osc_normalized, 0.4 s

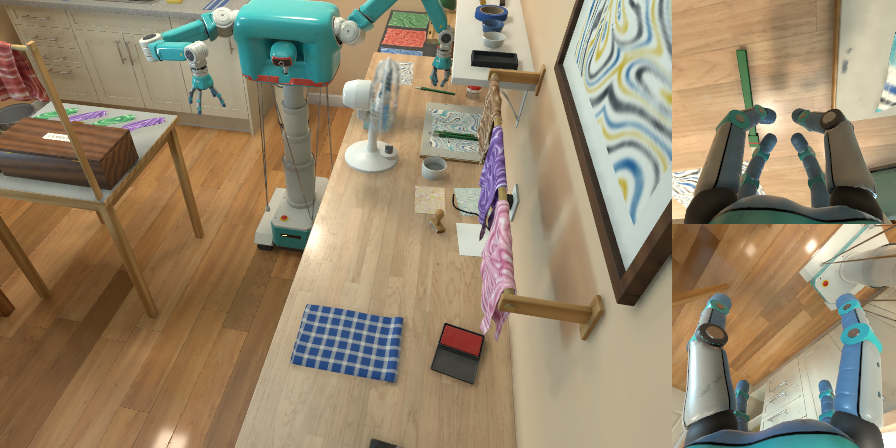R 372 -257 1025, 0 0 -100, 1 100 0, 126, tips 0 -73 123, 72 0 123, 0 72 123, -72 0 123. L -70 669 986, 1 0 -100, 81 59 1, 27, tips 0 20 123, 20 0 123, 0 -20 123, -20 0 123. Base. Camera 1994 627 2011, -71 -15 -69, -20 98 -1

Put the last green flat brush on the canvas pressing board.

[0.000, 0.000, 0.000, 0.000, 0.000, 0.000, -1.00, 0.000, 0.000, 0.000, 0.000, 0.000, 0.000, 0.000, 0.000, 0.000, 0.000, 0.000, 0.000, -0.234, -0.071, -0.118, 0.000, 0.007, -0.009, 0.56, 0.000, 0.000, 0.000, 0.000, 0.000, 0.000, 0.000, 0.000, 0.000, 0.000, 0.000, 0.000, 0.000, 0.000, 0.000]
